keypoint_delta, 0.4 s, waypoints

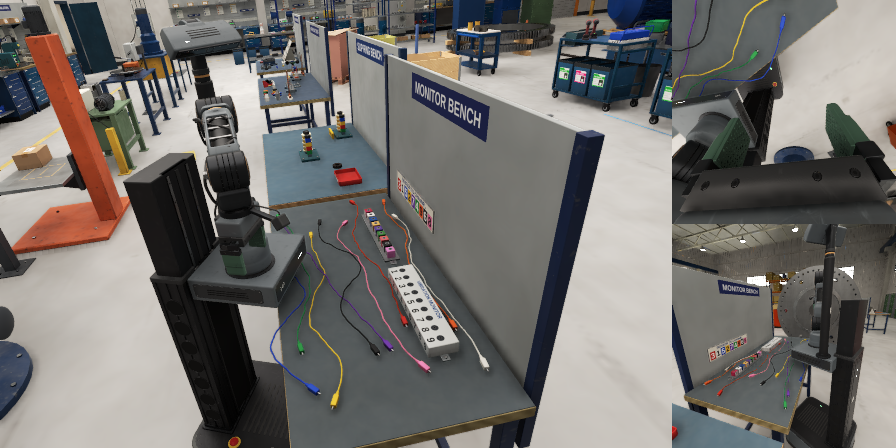R -226 465 725, 0 100 0, -24 0 -97, 94. Base. Camera 853, -4 49 87, 100 8 0

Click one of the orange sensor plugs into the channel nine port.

R501500500500501500500500500 B529503630
